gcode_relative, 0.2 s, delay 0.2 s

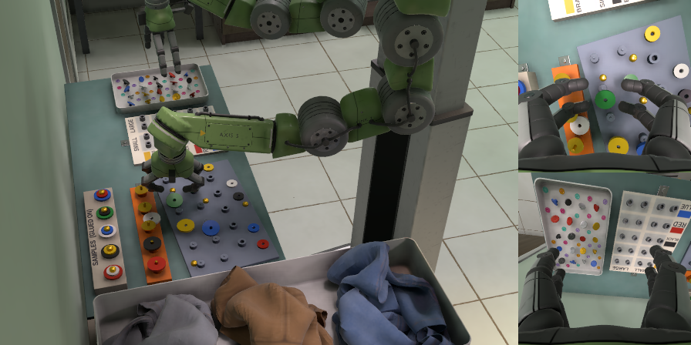R 395 -419 164, 0 0 -100, 0 100 0, 126, tips 18 -74 147, 18 74 147, -18 74 147, -18 -74 147. L 489 -52 49, -7 -38 -92, -95 32 -6, 41, tips 18 28 130, 18 -29 131, -18 -28 130, -18 29 131. Base. Camera 803 1208 1174, -30 -70 -65, -92 38 0

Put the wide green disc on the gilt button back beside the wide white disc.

T2 G91 G1 X0.4 Y0.2 Z-12.9 A0.0 B0.0 C0.0 S41.0
